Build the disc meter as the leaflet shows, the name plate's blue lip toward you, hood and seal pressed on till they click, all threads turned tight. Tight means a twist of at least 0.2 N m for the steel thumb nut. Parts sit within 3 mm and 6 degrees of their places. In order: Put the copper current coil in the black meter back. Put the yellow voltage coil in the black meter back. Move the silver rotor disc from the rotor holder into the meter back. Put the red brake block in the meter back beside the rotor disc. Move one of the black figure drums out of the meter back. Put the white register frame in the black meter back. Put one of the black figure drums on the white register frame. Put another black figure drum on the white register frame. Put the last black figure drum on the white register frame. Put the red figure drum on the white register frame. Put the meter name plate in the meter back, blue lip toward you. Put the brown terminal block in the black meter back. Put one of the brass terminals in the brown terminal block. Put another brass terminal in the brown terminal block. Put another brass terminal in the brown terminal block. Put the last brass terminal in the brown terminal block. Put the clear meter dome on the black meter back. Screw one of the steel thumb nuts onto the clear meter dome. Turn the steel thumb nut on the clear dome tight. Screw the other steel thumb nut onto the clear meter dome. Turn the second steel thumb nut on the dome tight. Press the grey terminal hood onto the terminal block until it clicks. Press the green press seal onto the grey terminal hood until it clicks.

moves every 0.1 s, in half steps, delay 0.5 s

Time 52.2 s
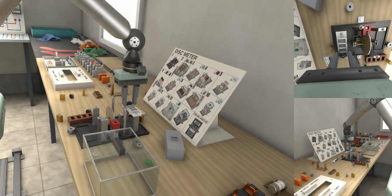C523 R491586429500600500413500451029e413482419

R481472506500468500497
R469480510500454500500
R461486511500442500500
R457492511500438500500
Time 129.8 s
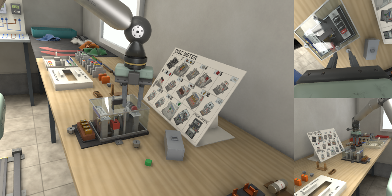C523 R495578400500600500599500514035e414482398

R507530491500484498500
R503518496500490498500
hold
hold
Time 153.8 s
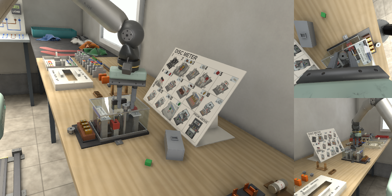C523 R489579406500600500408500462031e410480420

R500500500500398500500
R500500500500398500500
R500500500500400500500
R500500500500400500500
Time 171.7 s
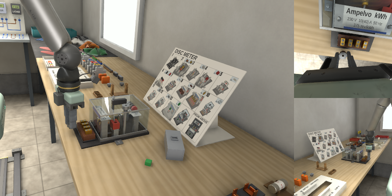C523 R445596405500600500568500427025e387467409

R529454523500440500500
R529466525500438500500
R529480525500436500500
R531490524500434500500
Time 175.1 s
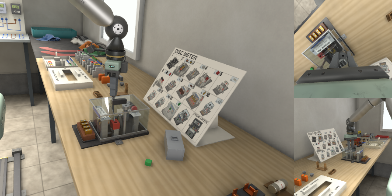C523 R476578431500600500506500600025e401473410

R500504500500602500500
R500504500500604500500
R500504500500602500500
R500504500500602500500
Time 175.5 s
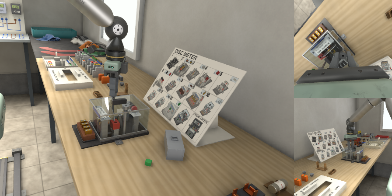C523 R476578431500600500537500593025e401473412

R500504500500602500500
R500504500500602500500
R500504500500604500500
R500504500500604500500
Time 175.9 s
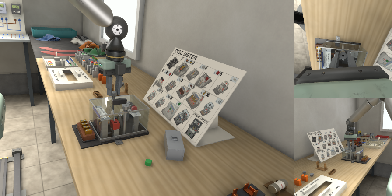C523 R476578431500600500587500549025e400473415

R500504500500602500500
R500504500500602500500
R500502500500602500500
R500502500500602500500e497502529
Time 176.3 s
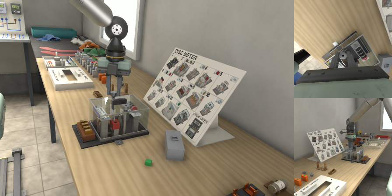C523 R476578431500600500596500473025e399473419

R500502500500602500500
R500502500500602500500
R500502500500602500500
R500502500500602500500
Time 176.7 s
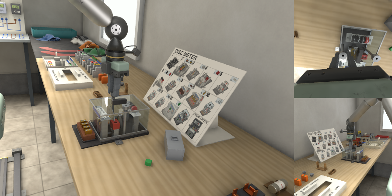C523 R476578431500600500549500413025e398473423

R500502500500600500500
R500502500500600500500
R500502500500602500500
R500502500500602500500
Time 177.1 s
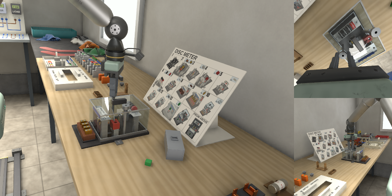C523 R476578431500600500464500407025e398474429

R500502500500602500500
R500502500500600500500
R500502500500600500500e499516538
R500502500500600500500
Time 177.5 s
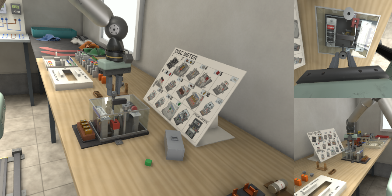C523 R476578431500600500413500450025e397475434

R500502500500594500500
R500502500500558500500
R500502500500520500500
hold
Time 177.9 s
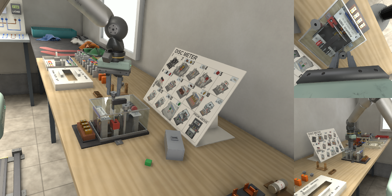C523 R476578431500600500403500526025e396478441

hold
R500502500500498500510
R500502500500498500506
hold
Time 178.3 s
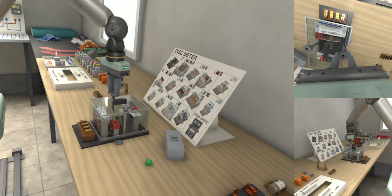C523 R476578431500600500431500573025e396480446

hold
R500500500500476500500
R500500500500436500500
R500500498500408500500
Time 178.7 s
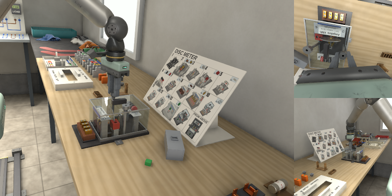C523 R476579431500600500432500573031e396480446

R500500500500398500500
R500498500500398500500
R500498500500400500500
R500500500500400500500
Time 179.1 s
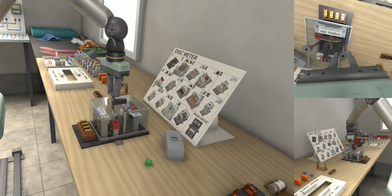C523 R476579431500600500422500562031e396479443

R500500500500398500500
R500500500500398500500
R500500500500400500500
R500500500500400500500
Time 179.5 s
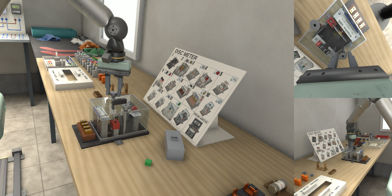C523 R476578430500600500402500480031e397476436

R500500500500398500500
R500500500500398500500
R500500500500398500500
R500500500500400500500
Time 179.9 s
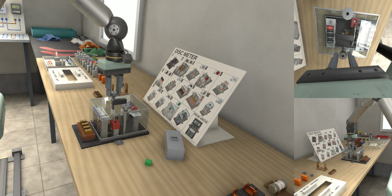C523 R476579431500600500437500422031e397474430

R500500500500400500500
R500498500500398500500
R500500500500398500500
R500500500500398500500
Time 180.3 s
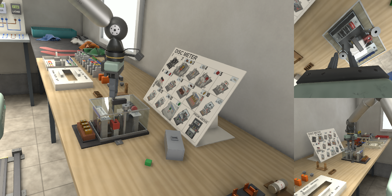C523 R476579431500600500520500402031e398473425

R500500500500400500500
R500500500500400500500e501500490
R500500500500398500500
R500500502500398500500
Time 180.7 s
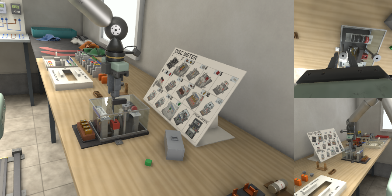C523 R476578431500600500578500437031e399473420

R500500500500398500500
R500500500500398500500
R500500500500400500500
R500500500500424500500
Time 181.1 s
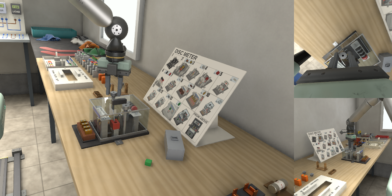C523 R476578431500600500599500510031e400473417

R500500500500464500500
hold
hold
R500500498500500500484
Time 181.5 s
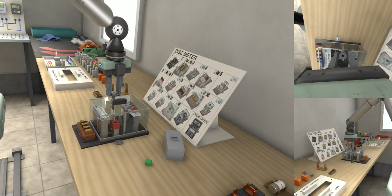C523 R476578431500600500563500578031e401473413

hold
R500500500
hold
hold
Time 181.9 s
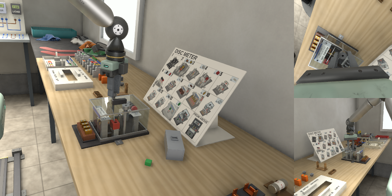C523 R476578431500600500541500591031e401473412

hold
R500500500500544500500
R500500500500588500500
R500500500500600500500
R500500500500600500500
R500500500500602500500
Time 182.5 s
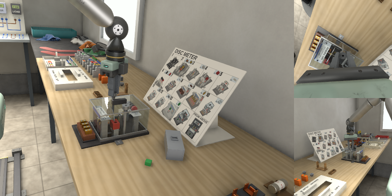C523 R476578431500600500541500591023e401473412

R500500500500602500500
R500500500500602500500
R500500500500602500500
R500500500500602500500
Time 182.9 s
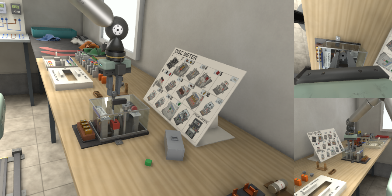C523 R476578431500600500586500550023e400473415

R500500500500602500500
R500500500500600500500
R500500500500600500500
R500502500500602500500e497504529
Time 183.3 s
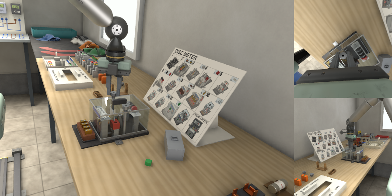C523 R476578431500600500597500474023e399473419

R500502500500602500500
R500502500498602500500
R500502500500602500500
R500502500500600500500
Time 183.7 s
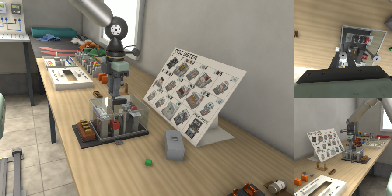C523 R476578431500600500550500414023e398473423

R500502500500600500500
R500502500500602500500
R500502500500602500500
R500502500500602500500
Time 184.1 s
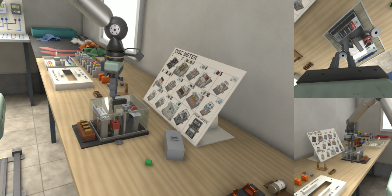C523 R476578431500600500474500403023e397474429

R500502500500600500500
R500502500500600500500
R500502500500602500500
R500502500500602500500
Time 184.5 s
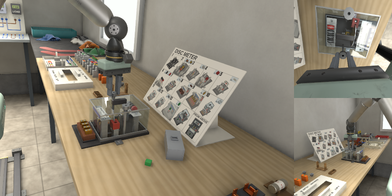C523 R476578431500600500413500450023e397475434

R500502500500594500500e499516538
R500502500500558500500
R500502500500520500500
hold
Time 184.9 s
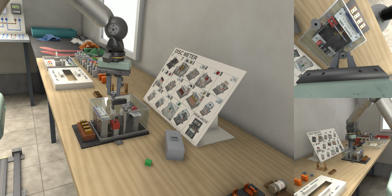C523 R476578431500600500406500535023e396477441

hold
R500502500500498500510
R500502500500498500508
hold
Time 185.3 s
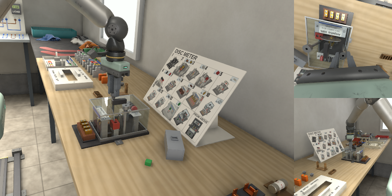C523 R476578431500600500431500573023e396480446

hold
R500498500500492500500
R500500500500456500500
R500500500500418500500
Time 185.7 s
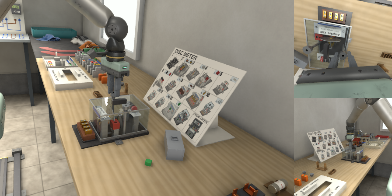C523 R476579431500600500432500573031e396480446

R500500498500402500500
R500500500500400500500
R500500500500400500500
R500498500500398500500
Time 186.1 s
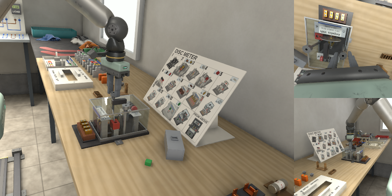C523 R476579431500600500416500555031e396479444

R500500500500398502500
R500500500500400502500
R500500500500400500500
R500500500500398500500
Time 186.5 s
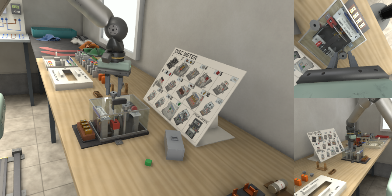C523 R476579431500600500401500490031e397476437

R500500500500398500500
R500500500500400500500
R500500500500398500500
R500500500500398500500
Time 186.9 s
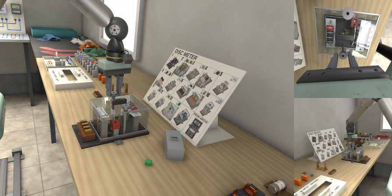C523 R476579431500600500445500417031e397474431

R500500500500398500500
R500500500500398500500
R500500500500400500500
R500500500500400500500
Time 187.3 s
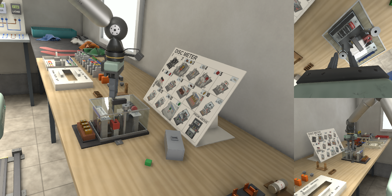C523 R476579431500600500510500401031e398473425

R500500500500400500500
R500500500500398500500e503500490
R500500500500398500500
R500500500500398500500
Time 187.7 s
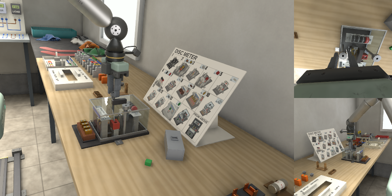C523 R476579431500600500578500437031e399473420

R500500500500400500500
R500500500500398500500
R500500500500398500500
R500500500500398500500
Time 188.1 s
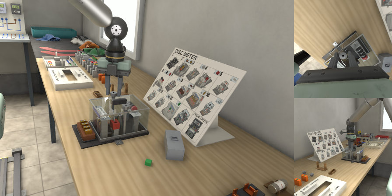C523 R476579431500600500599500511031e400473417

R500500500500398500500
R500500500500406500500
R500500500500442500500
hold
